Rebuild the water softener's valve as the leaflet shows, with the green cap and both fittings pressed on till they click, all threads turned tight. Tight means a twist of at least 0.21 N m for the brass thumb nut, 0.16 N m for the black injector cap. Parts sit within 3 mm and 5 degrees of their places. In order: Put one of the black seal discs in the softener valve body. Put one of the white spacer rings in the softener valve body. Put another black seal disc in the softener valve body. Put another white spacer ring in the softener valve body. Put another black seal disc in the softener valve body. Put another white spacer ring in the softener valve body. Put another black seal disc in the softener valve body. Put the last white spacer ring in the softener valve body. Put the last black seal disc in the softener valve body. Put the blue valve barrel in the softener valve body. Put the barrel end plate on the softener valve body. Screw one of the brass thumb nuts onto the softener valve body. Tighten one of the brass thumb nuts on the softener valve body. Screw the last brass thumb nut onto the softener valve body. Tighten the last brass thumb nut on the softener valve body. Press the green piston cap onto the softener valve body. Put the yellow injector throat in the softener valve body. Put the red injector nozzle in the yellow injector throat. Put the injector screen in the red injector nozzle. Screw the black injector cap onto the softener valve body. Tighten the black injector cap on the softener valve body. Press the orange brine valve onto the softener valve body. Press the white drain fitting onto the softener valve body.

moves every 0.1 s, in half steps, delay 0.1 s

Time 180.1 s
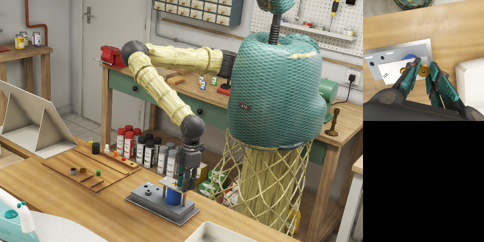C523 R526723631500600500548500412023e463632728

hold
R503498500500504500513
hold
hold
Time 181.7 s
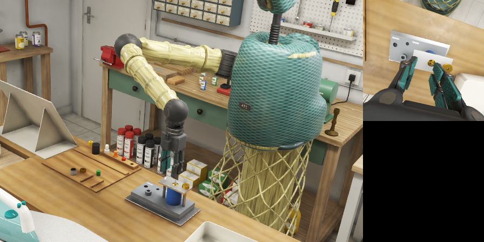C523 R509712641500600499582500443040e454629744

R450502530503460500500
R450500530501460498500
R450500530500458500500
R450500530500458500500e482510544
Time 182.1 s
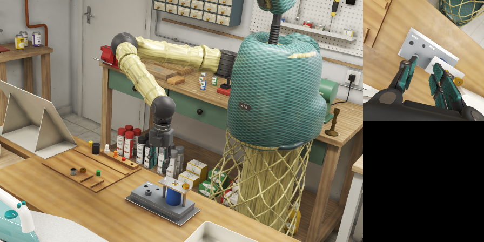C523 R499713647500600500595500467040e449631754

R450500530500460500500e483512542
R448500529502460501500e483508545
R450498530500458503500e486508542
R451498528500458500500e486506545
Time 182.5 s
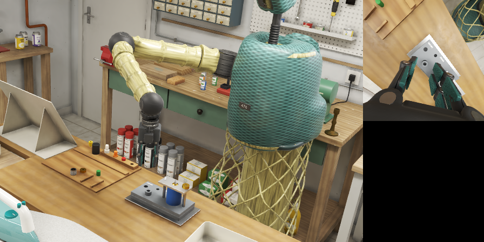C523 R486713654500600500600500503040e446633764

R451500528500460500500e487506543
R450500530500460500500e489508542
R450500530502460501500e490510540
R450498530502458501500
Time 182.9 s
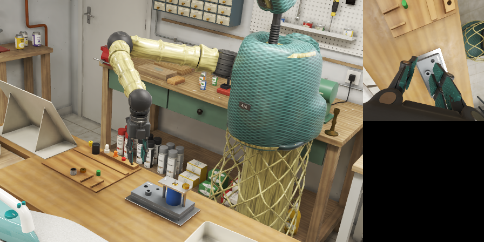C523 R477713660500600500595500530040e443634774

R450500530500458500500
R450500530500460500500
R450500530500460500500e493510540
R451498528500458500500e494510538
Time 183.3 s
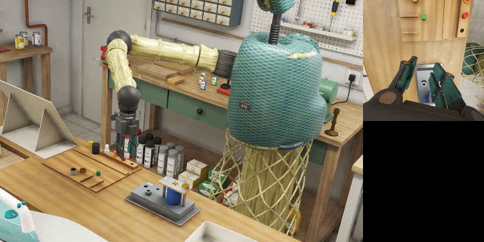C523 R464713667500600500579500561040e441635783

R451500528502458501500e495506536
R450498530502460501500e495510536
R448498529500460500500
R448500529500458500500
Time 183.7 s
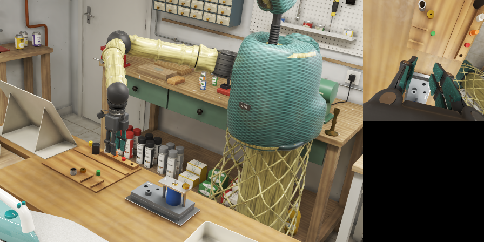C523 R453712674500600500556500583040e439638791

R451500528500458500500
R451500528500458500500
R450500530499458502500e498510536
R450500530499460502500e499510532
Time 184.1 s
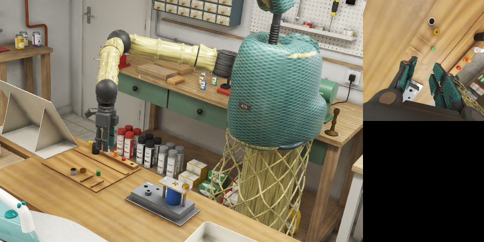C523 R441713680501600500527500596040e439638798

R450500530502460501500e500508527
R450500530502458501500e500508527
R453506529500458500500e500508527
R453514529500460500500e500508523
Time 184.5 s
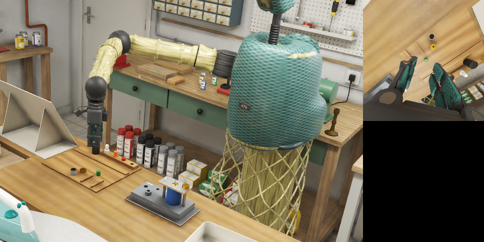C523 R430713686500600500496500600040e439641805

R450536530500460500500e500516520
R455558526500462500500e498530516
R468576519502474501500e498532506
R484584511500486503500e498530499
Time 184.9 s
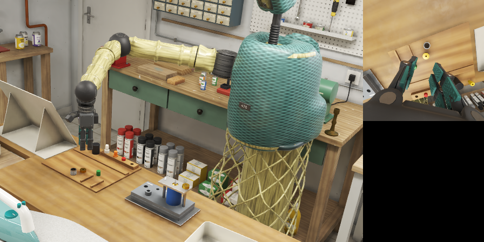C523 R420723692501600500468500595040e438645810

R495580504499494502500e498534496
R500564500
R503548500
R503532500
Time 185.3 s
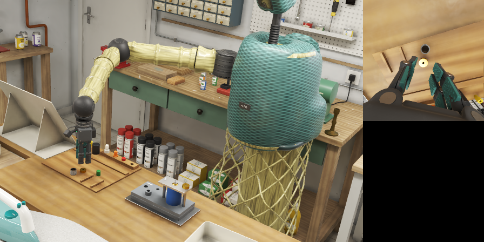C523 R418739693500600500464500593040e438651808

R502516501
hold
R501500498
hold
